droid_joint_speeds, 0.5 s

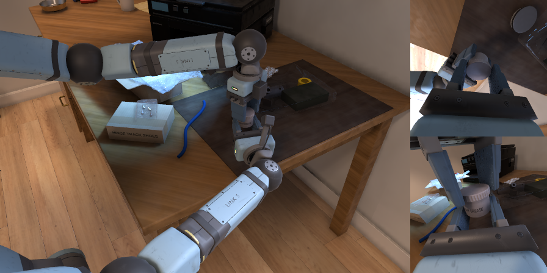R joints 39 -12 -16 43 -74 54 -104, 748 103 89, 32 94 14, 95 -32 0, 41. L joints 62 9 -54 59 -130 99 145, 747 102 135, 0 0 -100, 96 30 0, 46. Torso joints 274. Camera 316 -464 627, 37 68 -63, 86 -50 -3

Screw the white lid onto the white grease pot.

[0.00, 0.00, 0.00, 0.00, 0.00, 0.00, 0.00, 0.65, 0.11, 0.07, -0.26, 0.00, 0.25, -0.12, -1.71, 0.60, 0.000]
